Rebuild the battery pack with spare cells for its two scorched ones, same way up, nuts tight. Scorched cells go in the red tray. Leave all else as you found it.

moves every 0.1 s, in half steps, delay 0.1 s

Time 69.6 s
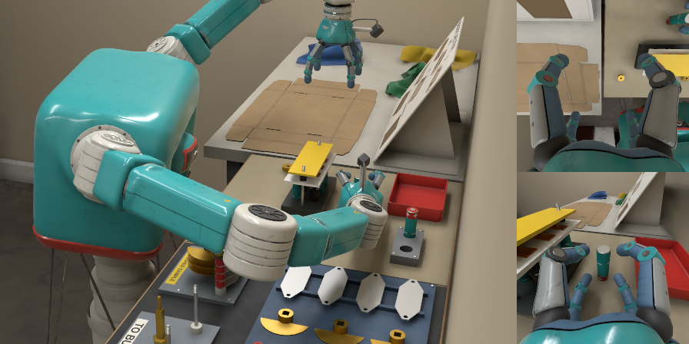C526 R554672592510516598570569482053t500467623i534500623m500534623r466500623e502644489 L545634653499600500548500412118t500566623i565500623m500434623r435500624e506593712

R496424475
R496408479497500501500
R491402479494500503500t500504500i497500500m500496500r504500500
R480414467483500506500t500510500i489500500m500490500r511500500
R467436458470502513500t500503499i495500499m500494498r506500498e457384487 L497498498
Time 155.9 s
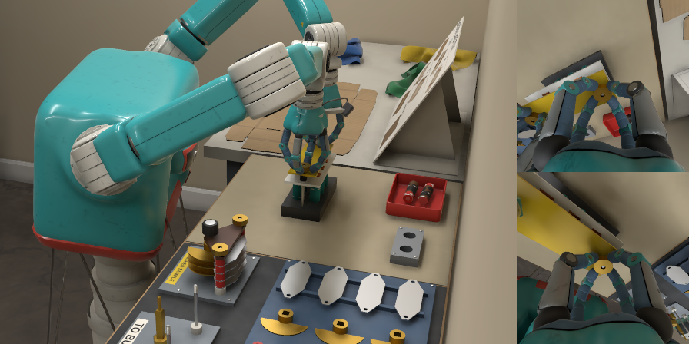C526 R525658588500600500458500409023t500482623i519500623m500518623r482500623e504593520 L536659621500600501496499600021t500517624i518500623m500482624r482500624e507579681

Rt500499500m500501500r505500500 Lt500494497i494500497m500510496r508500496
Rt500506498i491500496m500493497r506500497 Lt500488495i487500493m500518492r516500492
R497498501t500511495i485500493m500487493r512500493
Rt500511495i483500492m500485493r514500492
Rm500486493 Lt500490495
hold
R497496501500506500500t500510495m500486493 L498496499500506500500t500489494i486500493m500517492r516500492
R497496501500540500500t500511495i483500491m500485492r514500492 L498496499500534500500i486500492m500518491
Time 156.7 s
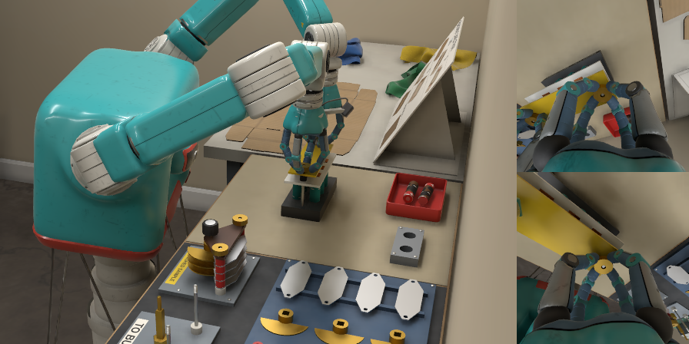C526 R525658588500600500457500410020t500484623i518500623m500517623r485500623e504593520 L536659621500600501497499600019t500516623i516500623m500483623r483500623e507579681

R497496501501576498500r515500492e486476508 L497496501500564500500t500488494i485500492r517500492
R497496501501592498500 L499498502500578500500
R497496501500594500500 L499496502499580502500
R499496502500596500500 L499496502499582502500
R499496502500590500500t500508496i487500494m500488495r511500495e483472518 L497498501500576500500t500491496i489500495m500514494r513500494
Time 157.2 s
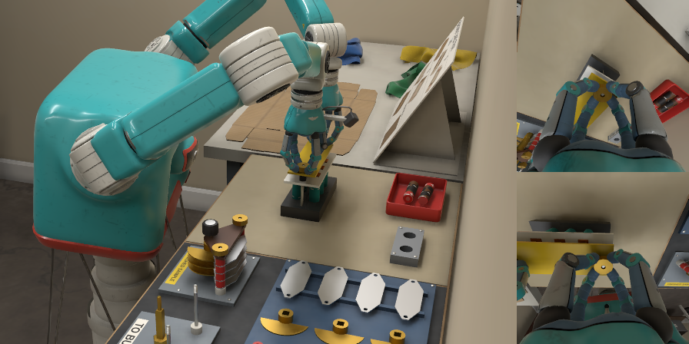C526 R524659588500600500408500460019t500484623i517500623m500516622r485500623e501588522 L536659621499600501555500584019t500516623i516500623m500483623r483500623e511584684

R497496501500556500500t500503499i495500499m500496499r504500499 L497496501500546500500t500497498i496500498m500505498r504500498
Rt500499500i501500500m500501500r499500500 L497496501500516500500t500501500i501500500m500499500r499500500
R498496499t500498500i502500500m500502500r498500500 Lt500502500i502500500m500498500r498500500
R498496499500492500500t500497499i503500499m500503499r497500499 L497496498500494500500t500503500i503500500m500497500r497500500
R498496499500460500500t500496499i504500499m500504499r496500499 L497496498500466500500t500504500i504500500m500496500r496500500
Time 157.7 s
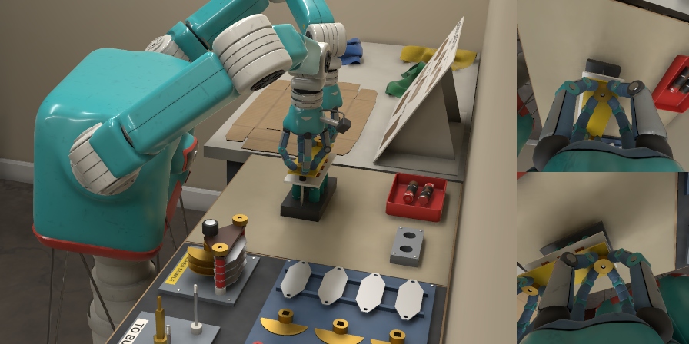C526 R524658589500600501400500492024t500482623i519500624m500519623r482500623e498584524 L536659621500600501576500565023t500518624i518500623m500481624r481500624e513586686

R498494499500426500500t500494500i506500500m500506500r493500500 L498494499500436500500t500508500i507500500m500494500r493500500
R498494499500408500500 L497494501501422498500t500506500r495500500e482474487
R498496499500404500500t500504501i496500501m500497501r503500501 L497496501501418498500t500494499i495500500m500507499r506500499
R497500501500406500500t500504500i495500500m500496500r504500500 L498500499501420498500t500494499i495500500m500507499r506500499
R497502501500412500500t500505500i494500500r505500500 L500502500500426500500t500494500r506500500
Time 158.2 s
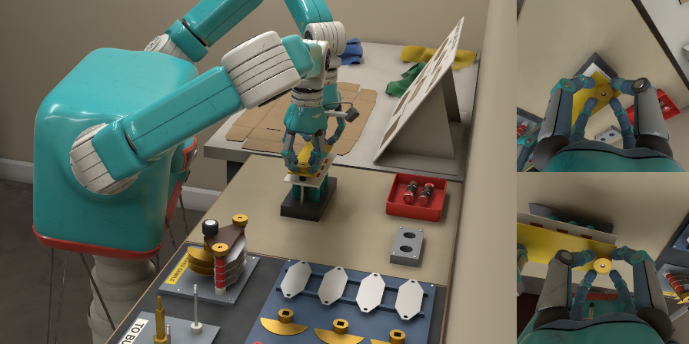C526 R524658588499600500430500429030t500478623i523500624m500522623r478500623e502590521 L536659621500600501524499597029t500521623i522500623m500479624r479500623e509582683

R499500502500444500500t500506500i493500499m500495500r505500500 L500500500500454500500t500496500i495500500m500506500r505500500
Rr505500500 L497498501500482500500t500499500i495500500m500501500
R497498501t500500499i499500500m500498501r501500500 Lt500501500i497500500r501500500
Rt500506497i490500496m500492496r509500496 Lt500493497i492500496m500509495r509500496
R498498499500508500500t500512493i482500490m500483490r517500490 L497498501500510500500t500487494i484500491m500518490r518500490
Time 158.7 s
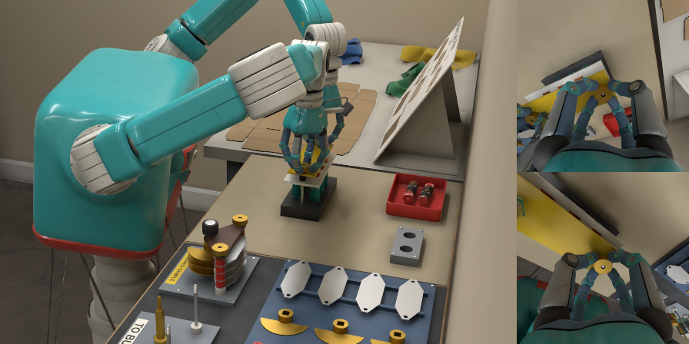C526 R525658588500600500457500410024t500482624i519500624m500519624r482500624e504593520 L536659621499600501496499600023t500519623i517500624m500482624r482500624e508580681

R498498499500548500500t500517491i476500485m500478486r523500486e488482505 L497498501500550500500t500483491i478500487m500524486r524500486
R497496501501594498500i477500486m500479488r522500487 L497496501500594500500m500523487
R497496501498616499500t500513493i482500490m500484491r518500490 L497496501500616500500i480500488r522500487
R498496499500620500500t500510495i485500493m500487494r515500493 L497496501499620502500m500522488e520526518
R498496499500620500500 L499496502499620502500
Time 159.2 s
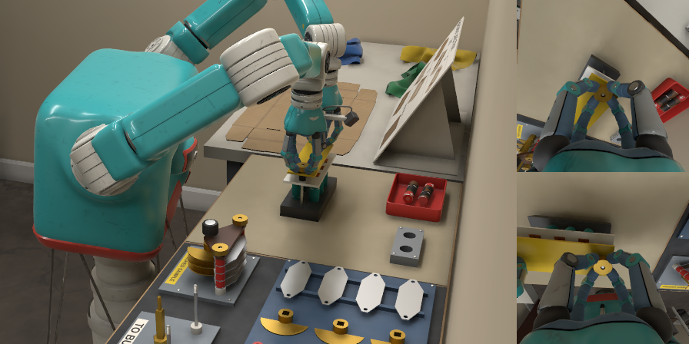C526 R524659588499600500410499457020t500484622i516500622m500517622r483500622e501589522 L536659621500600501560499580019t500516623i516500622m500484622r483500623e511584685

R498496499498622499500m500486493e475464523 L497496501500620500500
R500496500498620499500 L497496501498620499500
R498496499498620499500 L499496502499620502500
R498496499500620500500t500511495i482500491m500484492r517500491 L499496502499620502500e515524511
R498496499500620500500t500513493i480500489m500482490r520500489 L497496501500620500500
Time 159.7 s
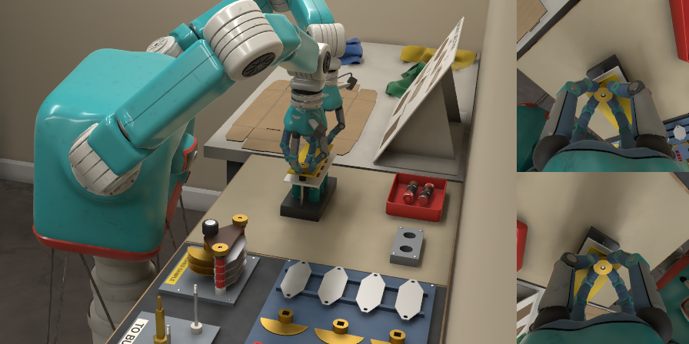C526 R524659588500600500421500562020t500484622i516500623m500517622r483500623e495580527 L536659621499600501598501482019t500516623i516500622m500484623r483500623e516592689

R498496499498620499500t500514492i478500487m500479488r521500487 L497496501500622500500
R500494500498614499500e469470538 L497496501500614500500
R500494500500572500500t500513493r521500488 L497496501500572500500
R500494500500526500500
hold
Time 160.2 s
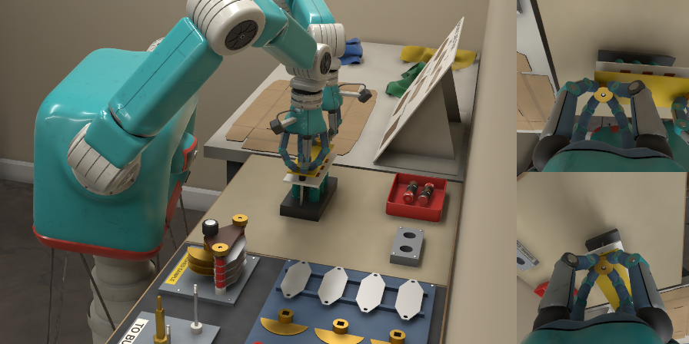C526 R524659589499600500496500600019t500485622i516500623m500517622r484500622e488573535 L536660621500600501550501413018t500517623i516500622m500485623r484500623e519598690

L496496500500502500500
hold
Rt500510495i483500491m500484491r515500492 Lt500488494i484500491m499516491r517500491
Rt500503499i494500498m500494498r505500498 L496494500t500496499i494500498m500506498r506500498
R500490500t500499500i501500500m500501500r499500500 L496492500t500501500i501500500m500499500r499500500
R500480500t500498500i502500500m500502500r498500500 L496480500t500502500i502500500m500498500r498500500
R498464499t500500499i499500499m500499499r500500499 L496466500t500499499i499500499m500501499r501500499
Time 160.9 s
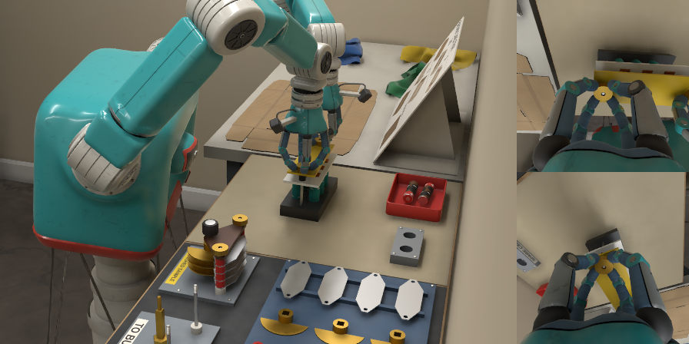C526 R524658588499600500496500600022t500484623i519500624m500519623r483500622e488572535 L536659621500600501549501413022t500519624i518500623m500483623r482500623e519598690

R493440496t500499500i499500499m500500499r499500500 L496442507t500499499i499500499m500500499r500500499
R484424488500500500500t500493500i507500499m500507500r493500500 L494424518t500507500i507500500m500491500r493500500
R462428469t500483501i516500500m500516501r483500501 L489426547t500516501i516500501m500482501r483500501e470472540
R439440449t500482501i518500500m500517501r482500501 L482436575t500517501i518500501m500481501r482500501e460476565
R425448438e445484415 L479446592t500512500e456486581
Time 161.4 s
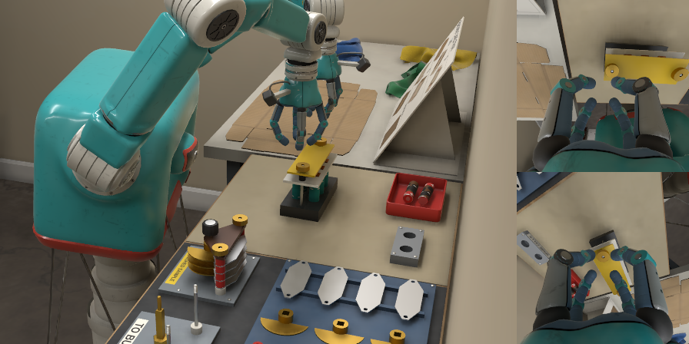C526 R519642583500600500496500600041t500473623i527500623m500527623r474500623e481567529 L535643628500600501549501413041t500528624i526500623m500474623r474500623e515593695

R424454435t500494500i507500500e447496407 L479452596e453496581
R429460436e453508409 L480458590e453500574
R435462444e464518419 L481462581
R451470460r499500500e479520437 L487470559r499500500
R471482474 L492482537
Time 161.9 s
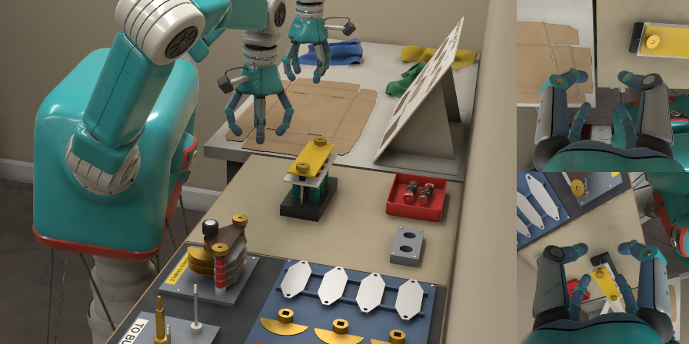C526 R501631567500600500496500600060t500464623i536500623m500537623r464500623e467567506 L529632652500600500549500413060t500537623i536500624m500464623r464500623e502591715

R488492489 L497490517
hold
hold
L498498499
hold
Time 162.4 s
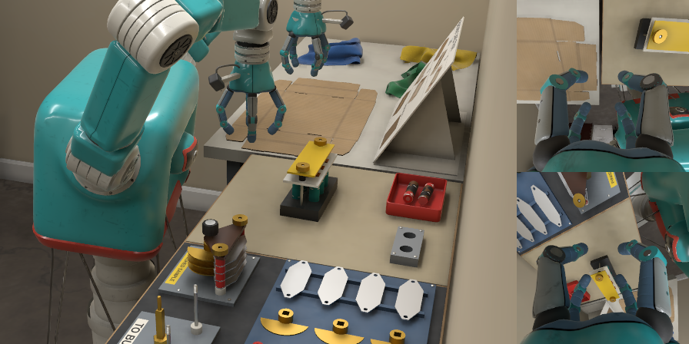C526 R498630565500600500496500600060t500464623i536500623m500537623r464500623e465569501 L529630655500600501549501413060t500537623i536500624m500463623r463500623e499591718

hold
hold
R500498500
hold
hold
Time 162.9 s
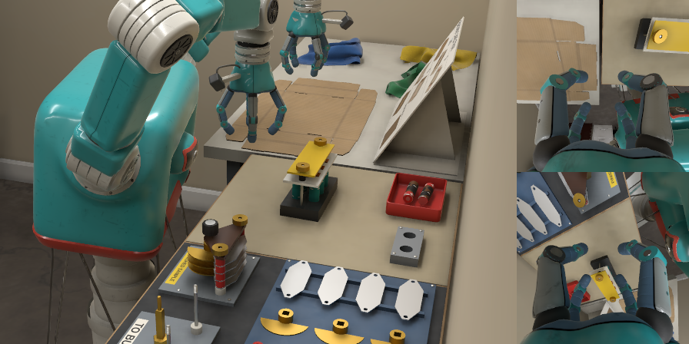C526 R499630565500600500496500600060t500464623i536500623m500537623r464500623e465569501 L529630655500600501549501413060t500537623i536500624m500463623r463500623e499591718

hold
hold
hold
hold
hold
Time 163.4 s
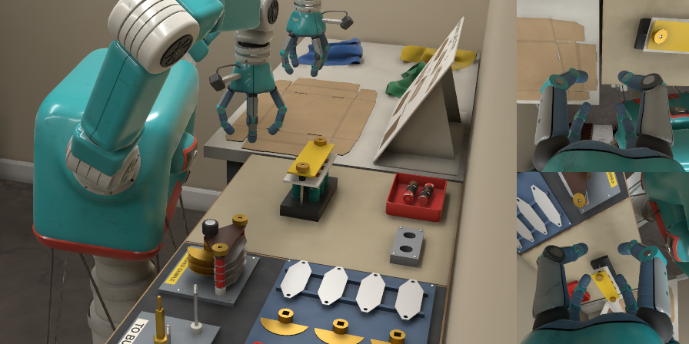C526 R499630565500600500496500600060t500464623i536500623m500537623r464500623e465569501 L529630655500600501549501413060t500537623i536500624m500463623r463500623e499591718

done
